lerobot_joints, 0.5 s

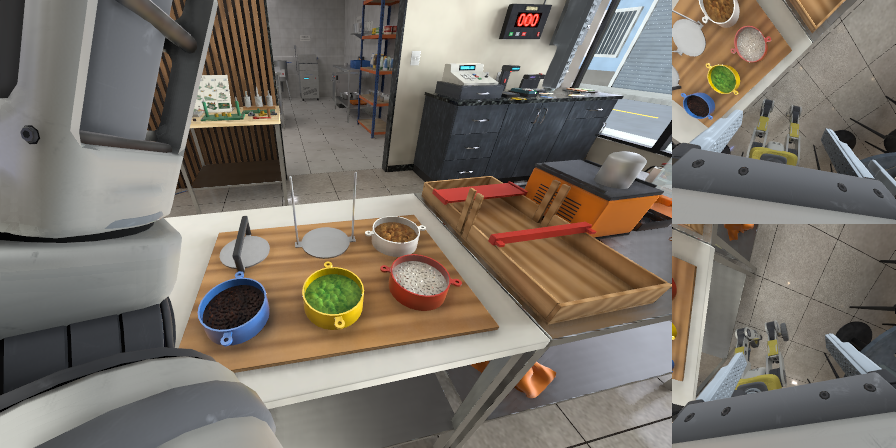R joints -7 133 40 110 -40 97 -139, 313 -255 386, 0 0 -100, 0 -100 0, 110. L joints 153 5 -127 66 -24 100 -136, 401 41 456, 0 0 -100, 0 -100 0, 110. Torso joints 363. Base. Head 44 35. Camera 103 61 473, 59 57 -57, 70 -71 0
{"right_j1.pos": -7.0, "right_j2.pos": 132.8, "right_j3.pos": 39.5, "right_j4.pos": 109.7, "right_j5.pos": -40.1, "right_j6.pos": 97.0, "right_j7.pos": -138.8, "right_grip.pos": 100, "left_j1.pos": 153.4, "left_j2.pos": 4.8, "left_j3.pos": -127.4, "left_j4.pos": 65.8, "left_j5.pos": -24.0, "left_j6.pos": 99.9, "left_j7.pos": -135.5, "left_grip.pos": 100, "t1.pos": 362.6, "forward.pos": 0.0, "left.pos": 0.0, "turn_left.pos": 0.0, "pan.pos": 44.4, "tilt.pos": 35.0}

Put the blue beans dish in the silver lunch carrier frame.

{"right_j1.pos": -7.0, "right_j2.pos": 132.7, "right_j3.pos": 39.5, "right_j4.pos": 109.7, "right_j5.pos": -40.1, "right_j6.pos": 97.0, "right_j7.pos": -138.8, "right_grip.pos": 100, "left_j1.pos": 151.1, "left_j2.pos": 22.9, "left_j3.pos": -120.6, "left_j4.pos": 89.0, "left_j5.pos": -34.7, "left_j6.pos": 94.4, "left_j7.pos": -119.1, "left_grip.pos": 27, "t1.pos": 362.6, "forward.pos": -0.1, "left.pos": -0.1, "turn_left.pos": 0.0, "pan.pos": 44.3, "tilt.pos": 34.9}
